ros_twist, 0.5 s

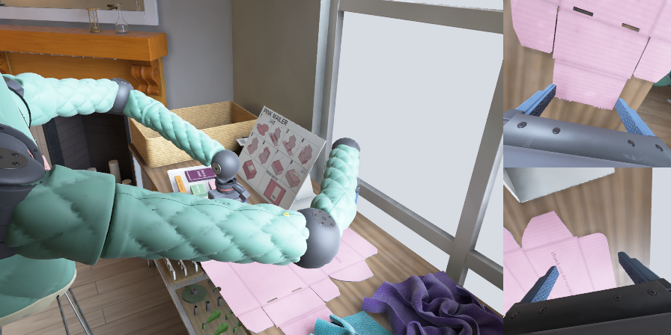R 954 13 76, -4 -1 -100, 100 -5 -4, 110. L 645 189 38, 0 0 -100, -100 -3 0, 110. Base. Camera 158 -824 796, 44 78 -45, 87 -50 0

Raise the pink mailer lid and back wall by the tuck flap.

right_twist: {linear: {x: 0.000, y: 0.008, z: -0.068}, angular: {x: 0.02, y: -0.01, z: 0.07}}
right_gripper: {position: 0.110}
left_twist: {linear: {x: -0.001, y: -0.001, z: -0.051}, angular: {x: 0.00, y: 0.00, z: -0.06}}
left_gripper: {position: 0.110}
cmd_vel: {linear: {x: 0.000, y: 0.000}, angular: {z: 0.002}}
